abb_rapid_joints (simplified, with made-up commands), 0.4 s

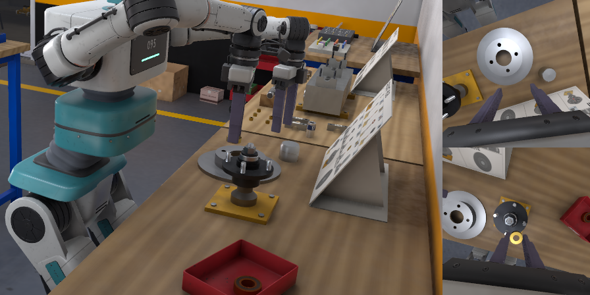R joints 123 23 -107 103 -61 81 63, 399 -68 187, -1 -1 -100, 18 -98 1, 34. L joints 95 47 -83 104 -84 99 -131, 452 217 144, 0 -1 -100, 14 99 -1, 78. Torso joints 307. Base. Camera 733 -1310 625, -26 90 -35, 94 31 10
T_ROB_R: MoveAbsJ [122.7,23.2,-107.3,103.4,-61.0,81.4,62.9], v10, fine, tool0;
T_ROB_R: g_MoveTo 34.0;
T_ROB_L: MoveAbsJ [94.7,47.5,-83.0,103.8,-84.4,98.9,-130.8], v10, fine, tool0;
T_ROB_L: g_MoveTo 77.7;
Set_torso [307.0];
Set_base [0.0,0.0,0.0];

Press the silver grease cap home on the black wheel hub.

T_ROB_R: MoveAbsJ [120.4,16.4,-106.7,93.1,-61.1,82.3,60.1], v150, fine, tool0;
T_ROB_R: g_MoveTo 19.6;
T_ROB_L: MoveAbsJ [91.7,58.8,-86.8,101.7,-88.3,94.6,-130.7], v300, fine, tool0;
Set_base [0.2,0.1,0.0];
